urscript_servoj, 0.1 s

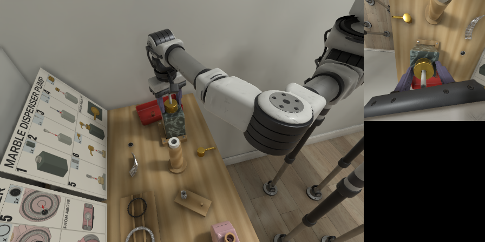R joints -53 99 87 106 80 90 -1, 722 -7 155, -1 0 -100, 80 61 0, 56. Torso joints 635. Base. Camera 604 512 644, 11 -67 -74, -99 -10 -6
servoj([-0.9225, 1.7275, 1.5253, 1.8560, 1.4039, 1.5767, -0.0171])
rq_move(124)
set_torso([0.635])
set_base([0.000, 0.000, 0.0000])

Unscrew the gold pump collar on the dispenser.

servoj([-0.9201, 1.7031, 1.5075, 1.8519, 1.4174, 1.6029, 0.4791])
set_base([0.000, 0.000, 0.0001])
